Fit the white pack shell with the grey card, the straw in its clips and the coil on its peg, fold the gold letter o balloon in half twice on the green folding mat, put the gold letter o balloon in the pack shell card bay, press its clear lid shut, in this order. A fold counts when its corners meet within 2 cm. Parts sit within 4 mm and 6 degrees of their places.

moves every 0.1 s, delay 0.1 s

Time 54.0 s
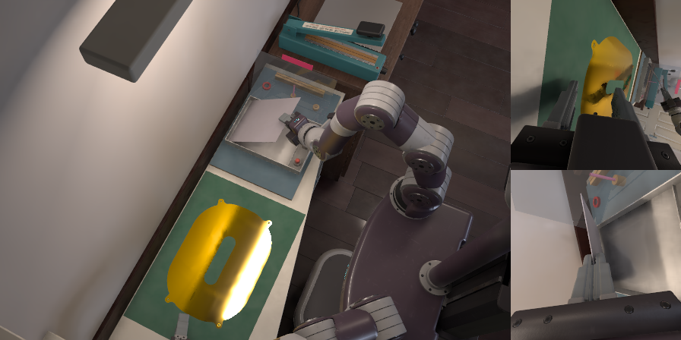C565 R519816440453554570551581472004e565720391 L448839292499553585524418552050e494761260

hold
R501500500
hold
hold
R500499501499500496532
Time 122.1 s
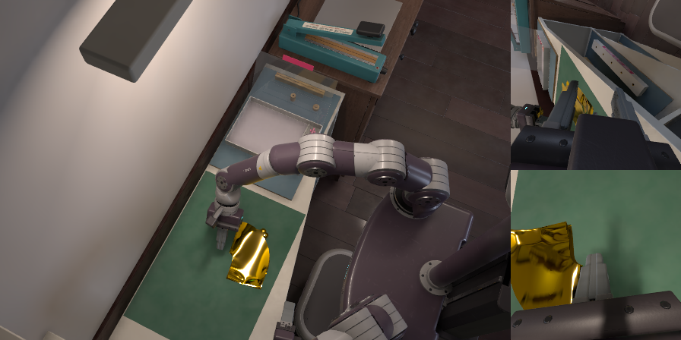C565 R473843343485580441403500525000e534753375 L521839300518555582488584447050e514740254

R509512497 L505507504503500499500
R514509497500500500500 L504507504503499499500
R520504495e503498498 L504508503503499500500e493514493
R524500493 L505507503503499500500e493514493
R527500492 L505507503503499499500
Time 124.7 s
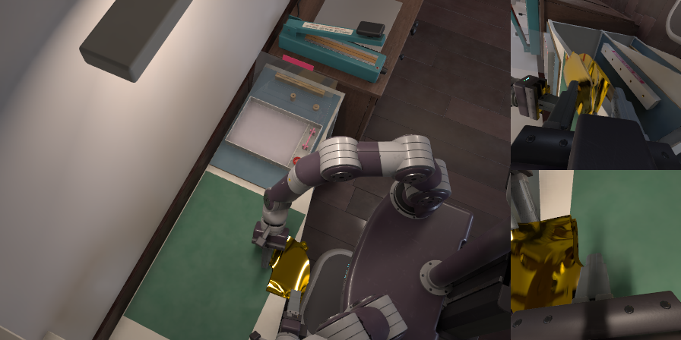C565 R505848333485579441403500525000e547741370 L526847311518546587490589455050e507753257

L502499503
hold
hold
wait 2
R501492503 L501499500500500500460
R500483507 L501499500500500500460
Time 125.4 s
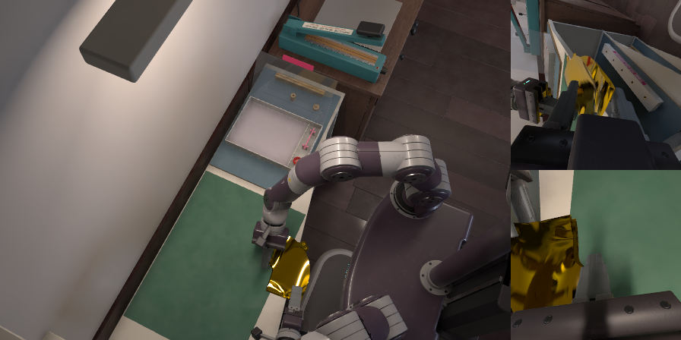C565 R505847334485579441403500525000e547740370 L527847312518546587490589455050e506753257

R499472512 L501499501500500500460
R497462517 L501499501500500500481
R498458524500502500500
R501458530500504500500 L501498500
R505463539500508500500 L500494502
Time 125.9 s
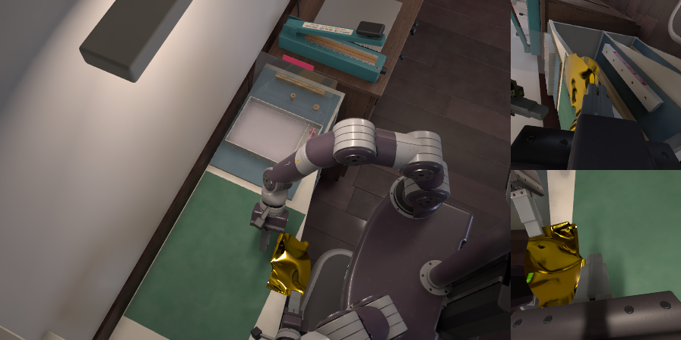C565 R503827344482579441404500528000e556726376 L527847313518546587491589455002e506753258

R508468548501512500500 L498488505499500501500
R511471555501515500500 L495479509498501501500
R513473557501516500500 L493471512498502500500
R514474559501517500500 L492467516498501500500
R513475558501517500500 L493467522499498501500
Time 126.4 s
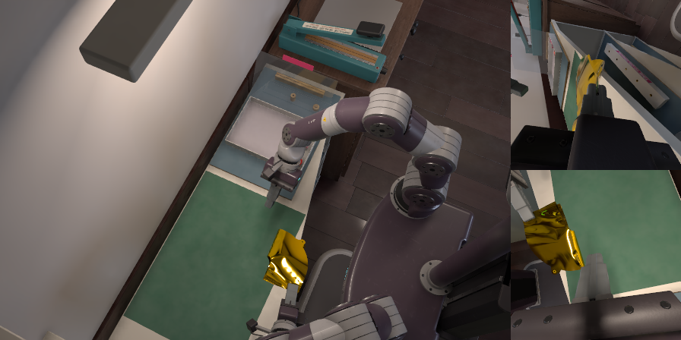C565 R508811374466579449416498554000e572715386 L523835318519550585489587452002e509738268

R513474559501517500500 L495469532499494501500
R513474558502516500500 L497473541499490500500
R513474559502516500500 L498476548499487500500
R513474559501517500500 L499477551499485500500
R513474560501517500500 L500477552500484501500
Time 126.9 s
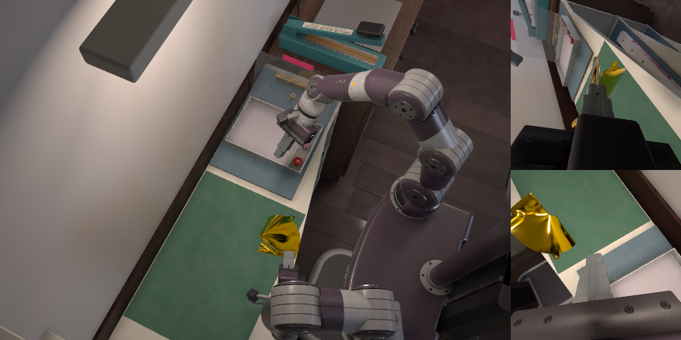C565 R515797407451579463437497577000e585709392 L521820342503552585499585448002e522722292

R514474559502517500500 L500478551500485501500e547480539
R514477558502517500500 L499479550500485501500
R514479559501516500500 L499480550500484501500
R514482560501516500500 L499482551500485501500
R514487560501516499500 L500485552500485500500
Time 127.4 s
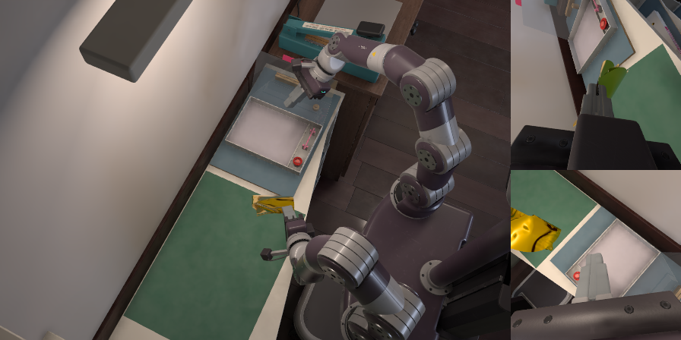C565 R522785440442579481463496593000e590709399 L520809371478552582513585449002e545714309

R514491560500515499500 L500487551500484500500
R514493560500514499500 L501489551500484501500
R515497560500514499500 L502492551500485501500
R515500560500514500500 L502495550500485501500
R514503556500513500500 L502496550501484501500
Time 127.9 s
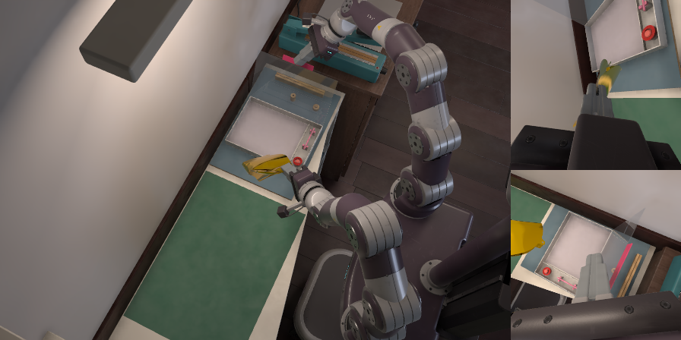C565 R529782473441580494488498599000e590716415 L519804400455552572527585455002e556716324

R512506549500512500500 L503497550501484501500
R508512535500509501500 L503499550501484501500
R503518520500505502500 L503500549501485501500
R499523507500503503500 L503499548501485501500
R496526497500501504500 L504500548501485501500
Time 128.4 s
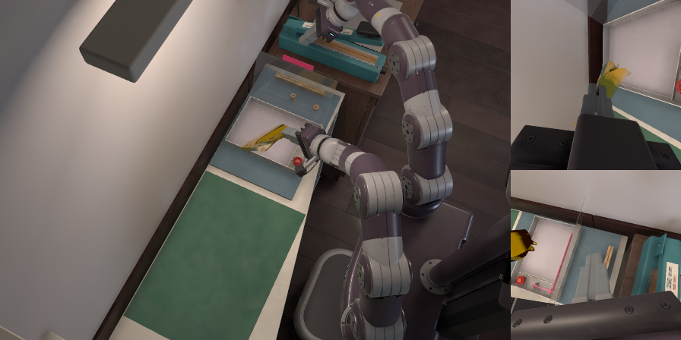C565 R532791490439579501501500600000e590725426 L520803428435551556538586466002e563728345

R497520494500500503500 L504506542500486500500
R499512495 L503511533500487499500
R500504497500500501500 L502511521500491500500
R500500498 L501509512500495500500
L500505504
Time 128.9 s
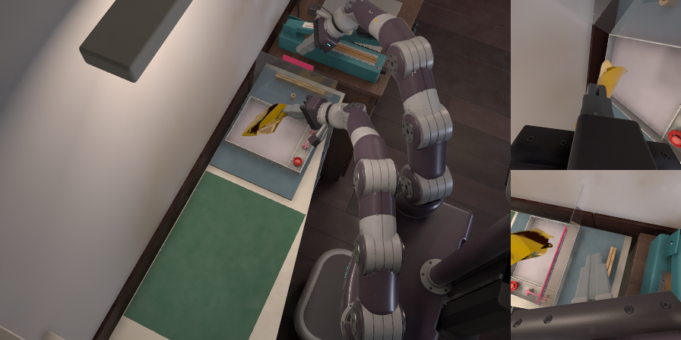C565 R531797488436577501501500600000e589727427 L521808444425552541545586474002e567747359

L500502500
hold
hold
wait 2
R500498497 L500499497
hold
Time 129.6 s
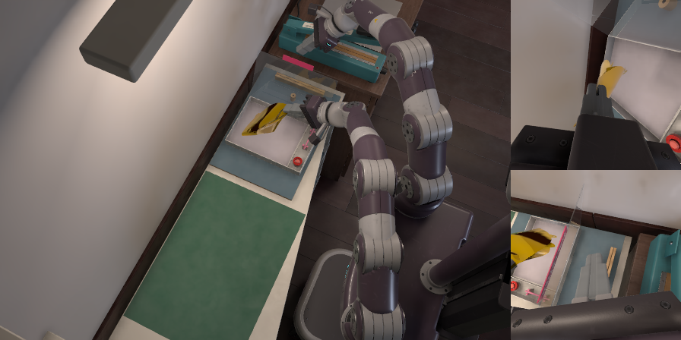C565 R531797488436577501501500600000e589727427 L521808444425552541545586474002e567747359

L500499497
R500499498
L500499499500499500500
L500499499
hold
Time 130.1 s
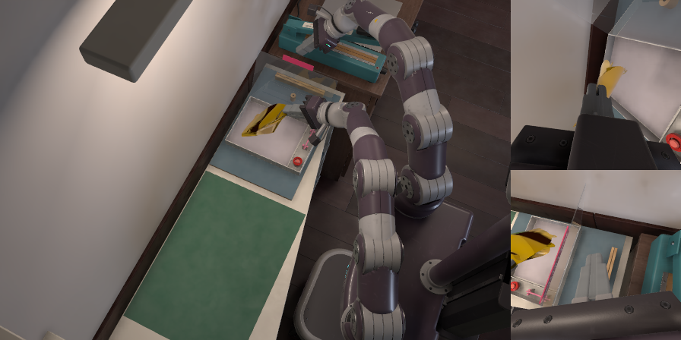C565 R531797488436577501501500600000e589727426 L521808444425552541545586475002e567748359

hold
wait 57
L497503500
L494508501
L497516499500500499500
L503523496500500498500
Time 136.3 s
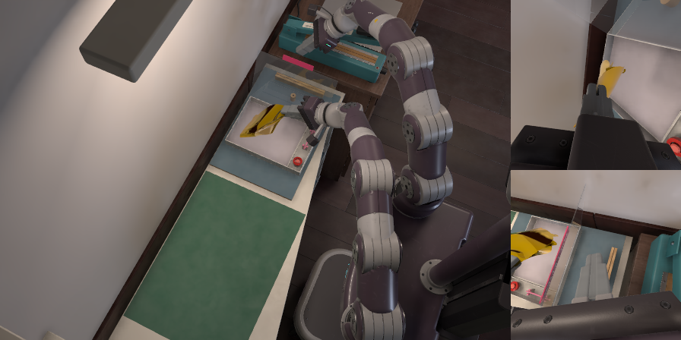C565 R531797488436577501501500600000e589727426 L519813445425552540546585474002e566751360

L509527493499500498500
L512528492499500497500
L512527492499500497500
L511526493498500497500
L508524494
